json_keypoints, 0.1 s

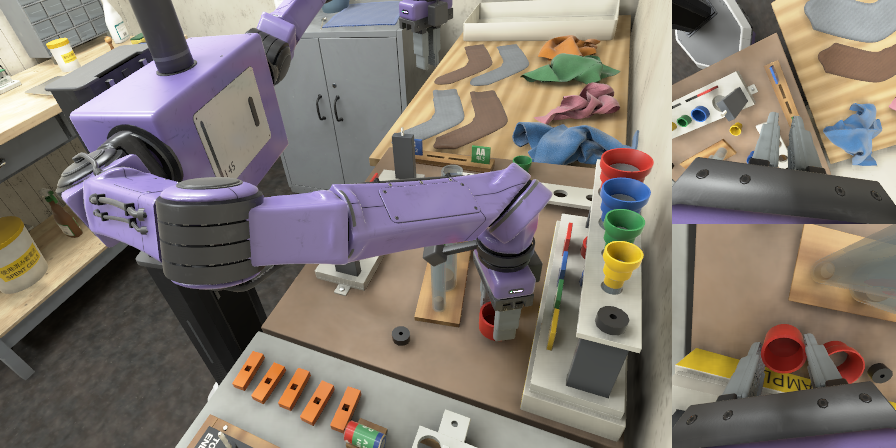R 588 -159 36, 0 0 -100, -37 93 -1, 49. L 410 316 237, 0 0 -100, 66 75 0, 16. Base. Camera 579 -599 583, -35 70 -63, 93 32 -16
{"right": {"points": [587.1, -158.6, 155.9, 600.5, -191.0, 36.1, 574.8, -127.1, 35.8]}, "left": {"points": [410.2, 316.2, 356.9, 421.8, 329.9, 236.9, 398.1, 303.1, 236.8]}, "base": [0.0, 0.0, 0.000]}

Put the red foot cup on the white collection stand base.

{"right": {"points": [584.4, -139.2, 208.0, 596.2, -169.1, 88.2, 573.6, -110.4, 87.8]}, "left": {"points": [409.8, 316.2, 357.1, 421.5, 329.9, 237.1, 397.7, 303.1, 237.0]}, "base": [0.1, 0.0, 0.000]}
